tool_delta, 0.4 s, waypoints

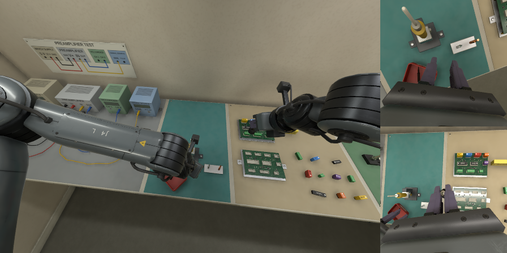R 233 394 292, -5 85 52, 100 0 10, 11. L 15 551 200, 23 92 31, 81 -1 -58, 32. Camera 664, 0 81 58, 100 0 0

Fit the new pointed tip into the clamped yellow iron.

R500500500500500500489 L550544529495519511500
